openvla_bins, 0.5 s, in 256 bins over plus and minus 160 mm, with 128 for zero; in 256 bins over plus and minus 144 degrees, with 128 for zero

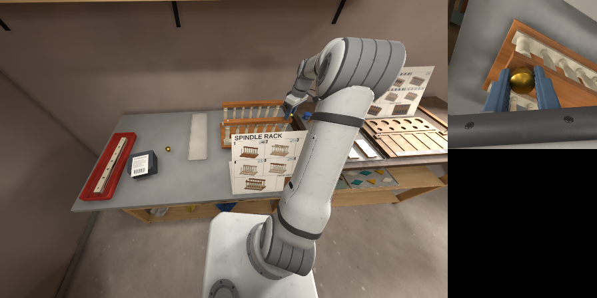R 329 -169 754, 0 62 79, -80 47 -37, 26. Base. Camera 706, 0 -62 -79

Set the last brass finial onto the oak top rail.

128 126 125 128 128 128 98 128 128 128
